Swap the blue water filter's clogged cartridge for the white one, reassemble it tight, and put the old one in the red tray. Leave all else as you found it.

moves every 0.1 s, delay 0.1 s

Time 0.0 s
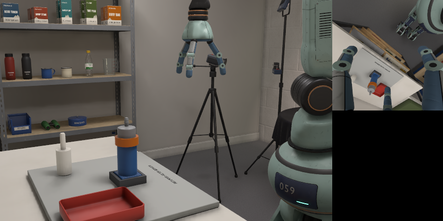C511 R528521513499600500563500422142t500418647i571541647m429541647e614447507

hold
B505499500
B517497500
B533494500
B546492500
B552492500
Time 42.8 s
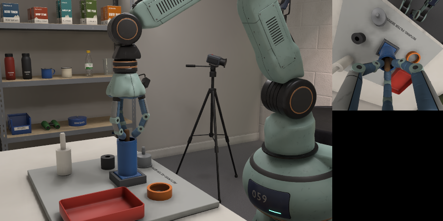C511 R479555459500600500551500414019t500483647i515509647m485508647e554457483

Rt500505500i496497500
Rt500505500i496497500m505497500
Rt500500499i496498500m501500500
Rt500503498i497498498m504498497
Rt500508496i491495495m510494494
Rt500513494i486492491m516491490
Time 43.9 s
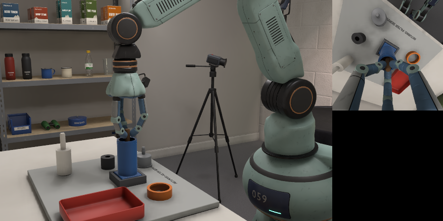C511 R479554459500600500551500414009t500488646i511506646m489507646e555457483

R500467500t500509496m513492493
R500462500t500510495i487492492m514491492
R500462500t500512494i485492491m516490490
R499465500i484491491
R499472500
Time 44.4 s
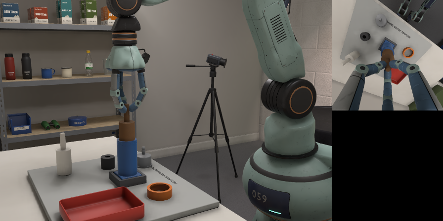C511 R479535459500600500551500414009t500488646i511506646m489506646e560454485

R500484500m516490490
R500494500
hold
hold
R499500483
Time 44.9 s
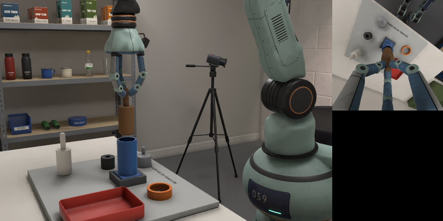C511 R479529459500600500551500414009t500488646i511506646m489506646e560454485

R498500466
R496501453
R495501447
R496500444
R497502446
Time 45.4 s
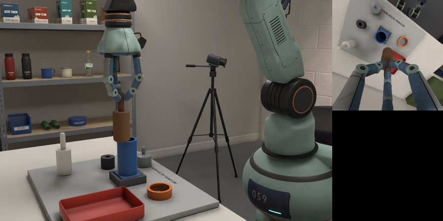C511 R477529441500600500551500414009t500488646i511506646m489506646e555458479

R497513450
R497526456
R497539470
R499548483
R500549493
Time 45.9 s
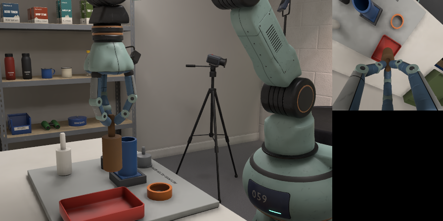C511 R476539416500600500551500414009t500488646i511506646m489506646e546468466

R500543498
R500531500
R501520501
R501509501
R500502500
